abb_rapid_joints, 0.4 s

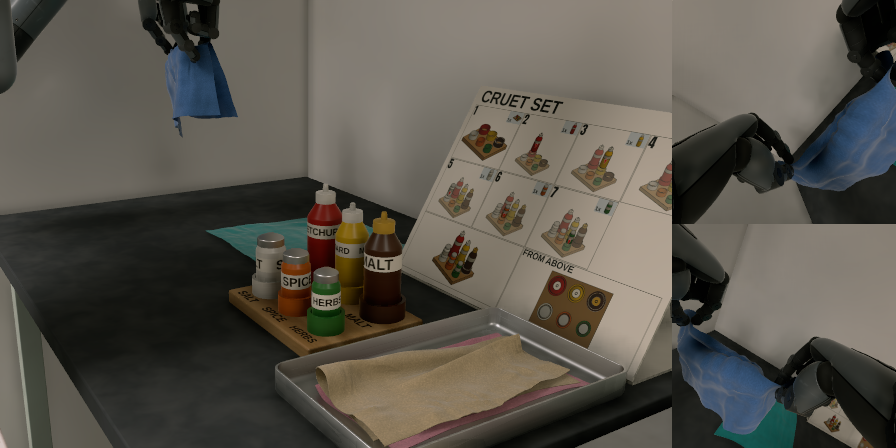R joints 98 51 -79 118 -124 95 -67, 499 -22 307, 23 2 -97, 89 -40 20, 0, tips 16 41 122, 24 53 123, 6 45 63, -14 43 56. L joints 28 21 -14 122 24 -91 4, 589 133 308, 25 2 -97, -84 51 -20, 0, tips 16 -39 122, 24 -54 123, 6 -45 63, -14 -43 56. Torso joints 709. Base. Camera -365 -905 390, 78 56 -28, 58 -81 1
T_ROB_R: MoveAbsJ [97.8,50.7,-79.4,117.8,-123.6,95.2,-67.4], vmax, fine, tool0;
T_ROB_R: g_MoveTo 0.0;
T_ROB_R: Set_thumb [16.1,41.1,121.8];
T_ROB_R: Set_index [24.1,53.5,123.0];
T_ROB_R: Set_middle [5.6,45.0,63.4];
T_ROB_R: Set_ring [-13.6,43.0,56.1];
T_ROB_L: MoveAbsJ [28.1,20.6,-13.7,122.4,24.3,-90.6,3.9], vmax, fine, tool0;
T_ROB_L: g_MoveTo 0.0;
T_ROB_L: Set_thumb [16.3,-39.3,122.4];
T_ROB_L: Set_index [24.1,-53.8,123.2];
T_ROB_L: Set_middle [5.6,-44.7,63.4];
T_ROB_L: Set_ring [-13.5,-42.6,56.2];
Set_torso [709.0];
Set_base [0.0,0.0,0.0];

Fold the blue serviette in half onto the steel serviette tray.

T_ROB_R: MoveAbsJ [98.4,50.8,-78.9,118.6,-122.6,96.4,-66.8], vmax, fine, tool0;
T_ROB_R: Set_thumb [19.3,56.2,115.6];
T_ROB_R: Set_index [23.1,39.5,116.7];
T_ROB_R: Set_middle [5.6,45.0,63.3];
T_ROB_R: Set_ring [-13.4,42.8,56.2];
T_ROB_L: MoveAbsJ [28.4,20.6,-13.5,123.3,24.8,-91.7,4.1], vmax, fine, tool0;
T_ROB_L: Set_thumb [17.4,-45.2,120.4];
T_ROB_L: Set_index [24.1,-49.2,121.1];
T_ROB_L: Set_middle [5.6,-44.3,63.8];
T_ROB_L: Set_ring [-13.3,-41.9,56.6];
